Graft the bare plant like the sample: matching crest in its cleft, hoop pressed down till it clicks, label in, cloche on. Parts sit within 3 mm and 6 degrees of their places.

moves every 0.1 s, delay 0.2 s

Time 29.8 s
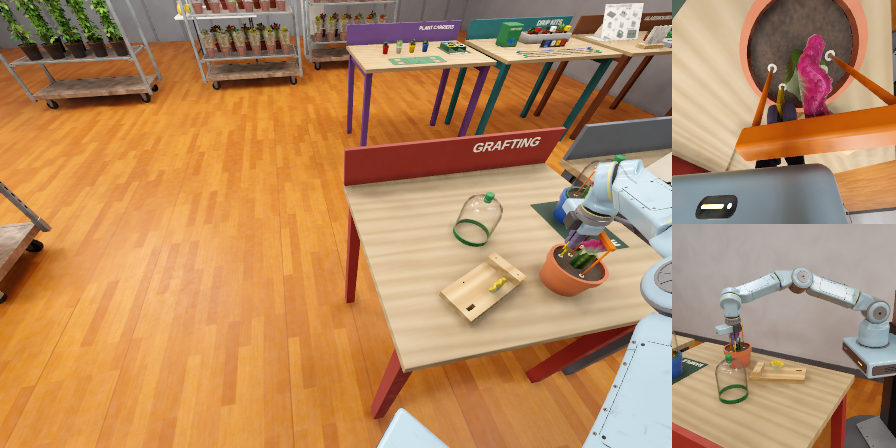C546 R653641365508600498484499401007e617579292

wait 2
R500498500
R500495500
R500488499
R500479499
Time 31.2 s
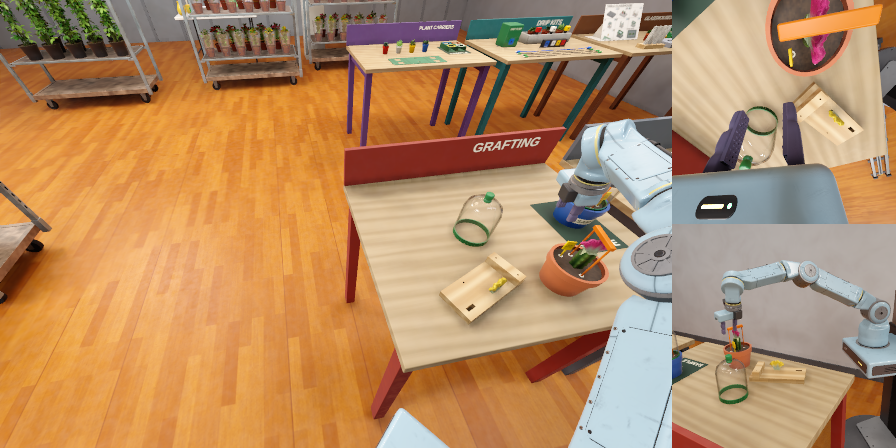C546 R643622372522597498493500400042e605571296

R456501532501490483500e464501518
R456502532502490483500e463504518
R461503528502490485500e467506516
R467505524502492488500e472508514
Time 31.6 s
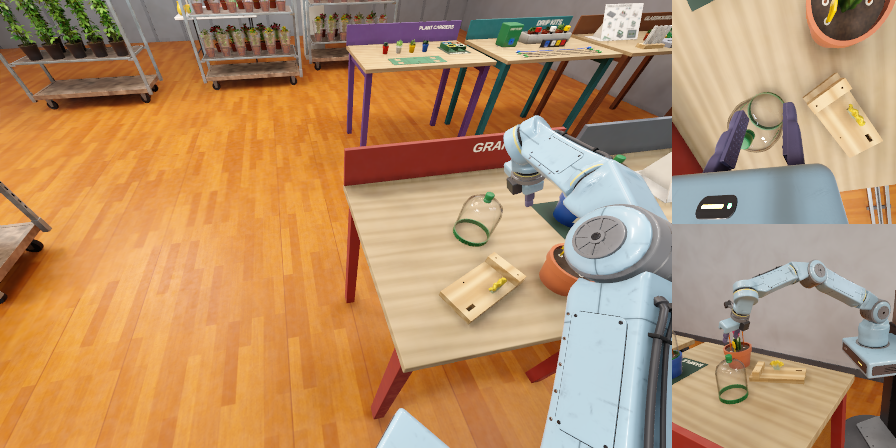C546 R623622386547588504509500400042e589570304

R477505517501495492500e481508510
R488504510501497495500
R496503504
R498501501500499499500
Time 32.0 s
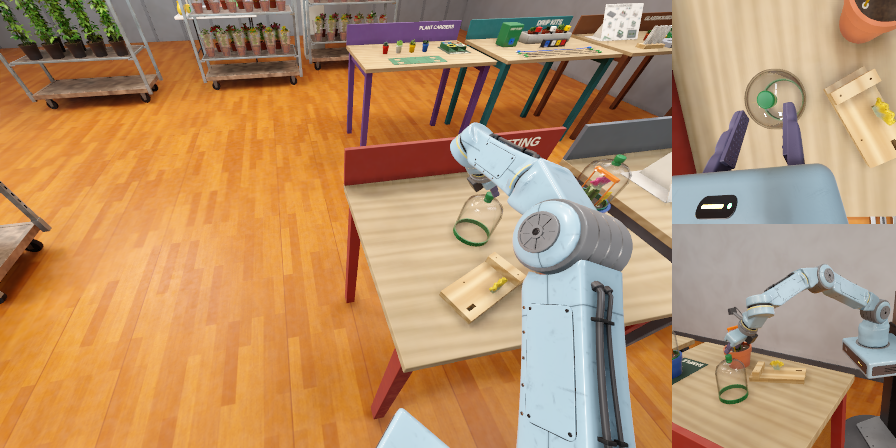C546 R608624397561578512520500402042e577573309

hold
hold
R504505500
R508511501500500501500
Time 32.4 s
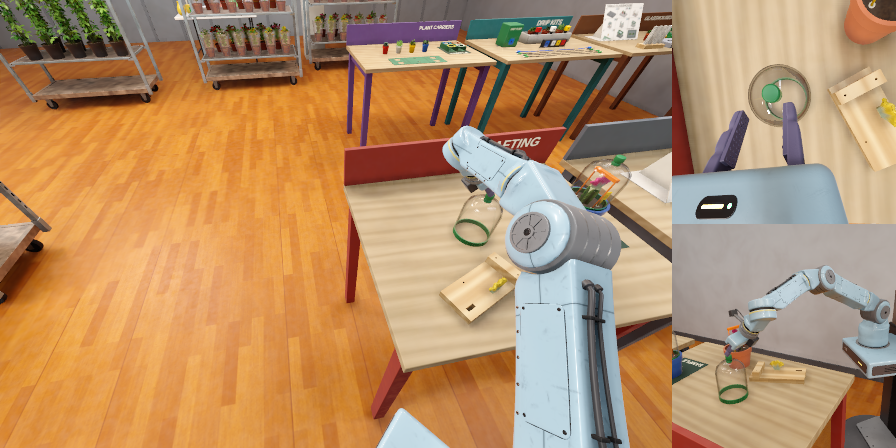C546 R607624398563576514522500402042e576573310

R513516503
R514517504
R511514504
R507508503501500500488
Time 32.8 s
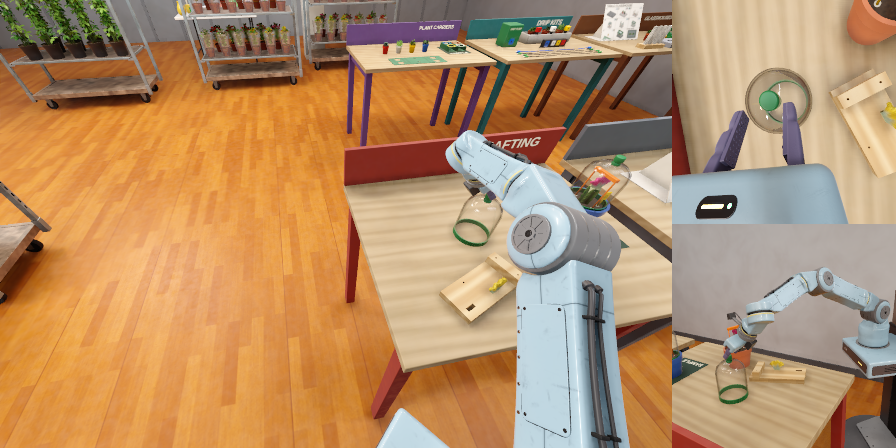C546 R610628399562577514522500402042e578576311

R502503503
R500501503
hold
hold
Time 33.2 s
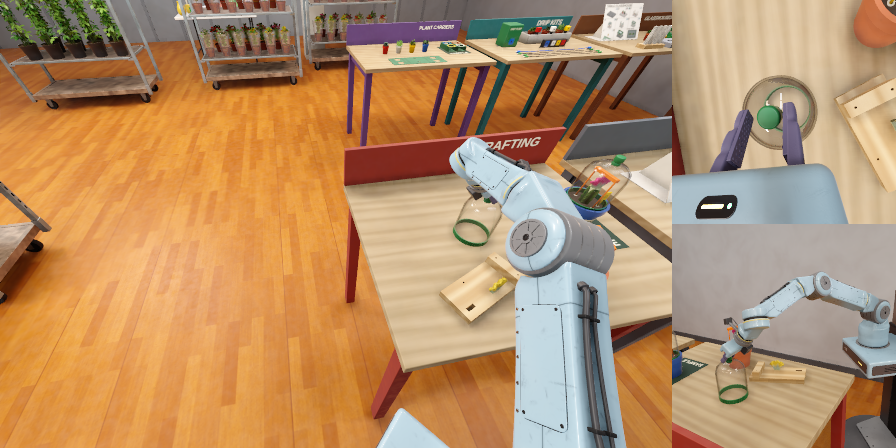C546 R614633400562577514522500402031e579579312

R500500500500500500489
R500500500
hold
hold
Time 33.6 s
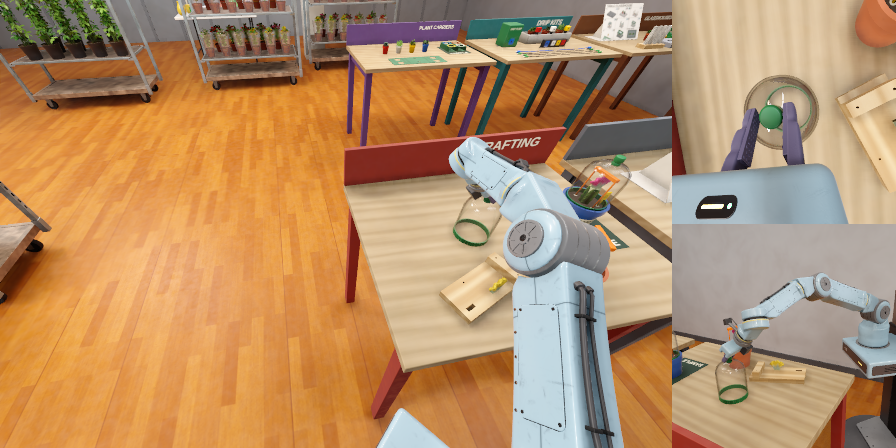C546 R613633401562577514522500402024e579580313

R500499500500500500494
R500494500
R500488500
R500482500
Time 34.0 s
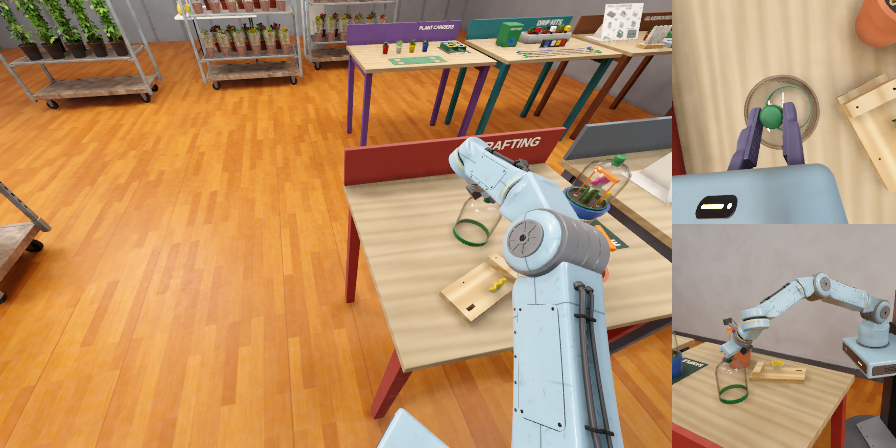C546 R613633401562577514522500402023e579580313

R500481500
R500487500
hold
hold
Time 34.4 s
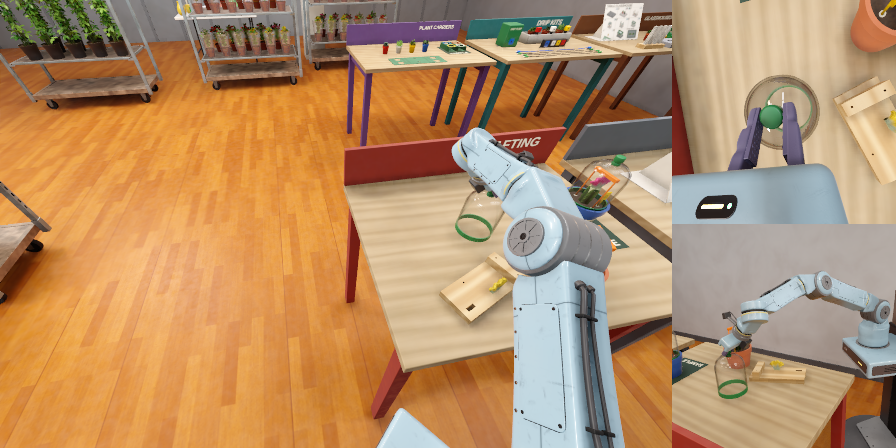C546 R613626401562577514522500402023e578578312

hold
R503493496
R507485492
R515473485
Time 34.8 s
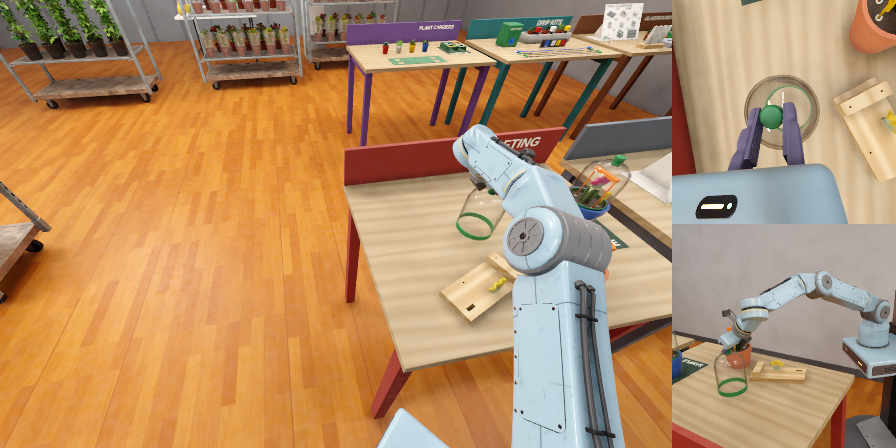C546 R614625400562577514522500402023e578578312

R522464479
R527456474
R530453471
R530452471
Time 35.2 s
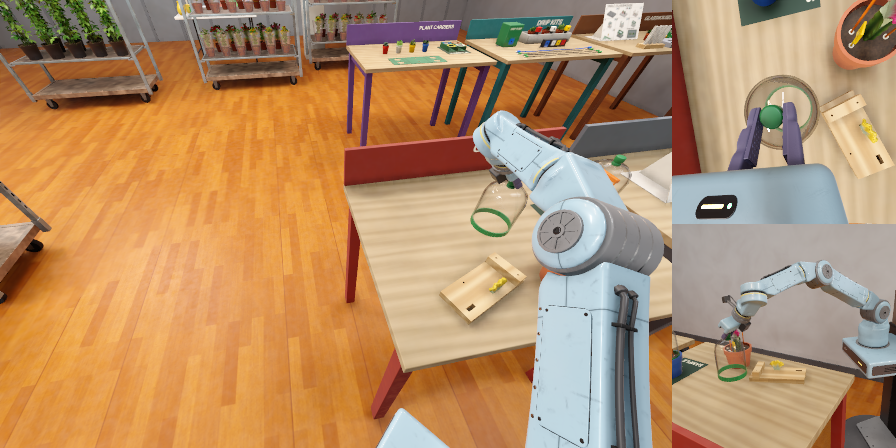C546 R621612393562577514522500402023e581569306

R531452471e514477475
R531453470499500500500e514480476
R533455469
R534462467
